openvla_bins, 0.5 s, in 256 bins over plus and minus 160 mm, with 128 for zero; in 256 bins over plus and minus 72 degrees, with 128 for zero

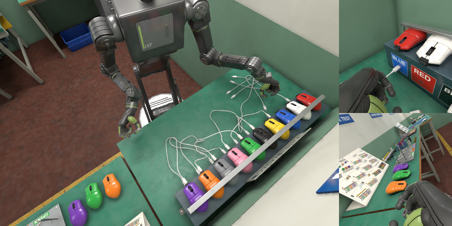R -177 114 805, 50 86 -10, -86 47 -20, 10, tips 17 29 107, 18 65 108, 6 43 74, -10 40 66, -22 39 59. L 552 -89 919, 14 84 53, -98 19 -4, 10, tips 18 -29 106, 18 -65 107, 7 -44 74, -10 -40 66, -21 -39 60. Base. Camera 855, -5 -48 -87

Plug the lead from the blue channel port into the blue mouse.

128 128 128 128 128 128 27 128 128 128 128 128 128 128 128 128 128 128 128 128 128 128 119 150 151 128 133 136 27 128 128 128 128 128 128 128 128 128 128 128 128 128 128 128 128 128 128
